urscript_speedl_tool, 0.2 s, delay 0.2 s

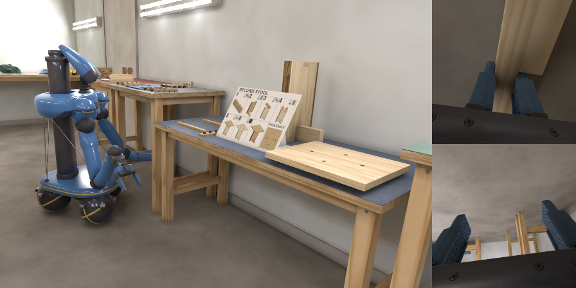R -434 674 1571, 52 74 -42, 61 2 79, 94. L -401 996 2471, 1 100 0, 77 -1 64, 25. Base. Camera 1089, 1 26 97, 100 -4 0

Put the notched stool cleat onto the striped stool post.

speedl(in_tool([0.000, 0.000, 0.000, 0.00, 0.00, 0.00]), a=5) # right
rq_move(0) # right
speedl(in_tool([0.025, 0.011, -0.194, -0.44, -0.26, 0.05]), a=5) # left
rq_move(255) # left
set_base([0.000, 0.000, 0.00])
